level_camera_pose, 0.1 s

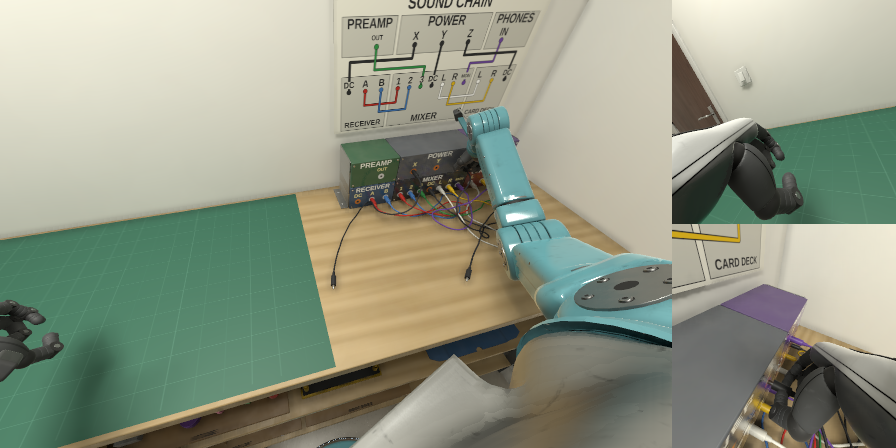R 374 416 637, -25 89 37, 96 17 24, 0, tips 18 37 106, 19 57 107, 7 45 63. L -445 390 158, 3 88 47, 76 29 -58, 12, tips 17 -28 107, 17 -66 108, 6 -44 74. Base. Head -33 45. Camera 509, 0 71 71, 100 0 0
R593604409475589537596517524000t500500500i500500500m500500500 L389597289503588547576529442012t500500500i500500500m500500500 B500500500 E500500

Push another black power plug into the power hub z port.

Rt503525482i506476480 L389597290503588547576529442012t499500500 E499500
